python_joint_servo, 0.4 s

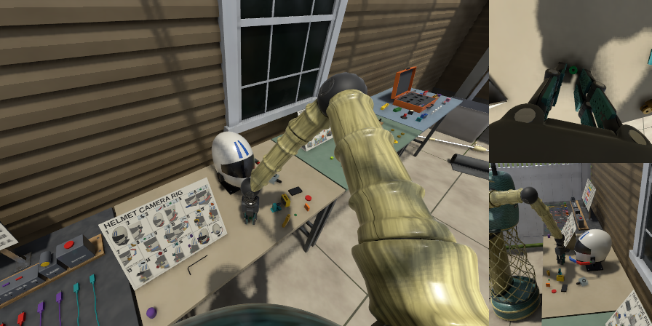R joints 108 21 23 105 98 29 88, 670 -194 844, 0 -1 -100, -33 -94 1, 26. Torso joints 827. Base. Head -15 40. Camera 133 -22 1685, 74 -20 -64, -26 -97 0
arm.servo_j([1.886, 0.363, 0.399, 1.824, 1.705, 0.506, 1.533])
arm.gripper.move(0.026)
torso.move(0.827)
base.move(0.000, 0.000, 0.000)
head.move(-0.258, 0.699)

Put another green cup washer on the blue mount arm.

arm.servo_j([1.875, 0.359, 0.399, 1.816, 1.701, 0.502, 1.537])
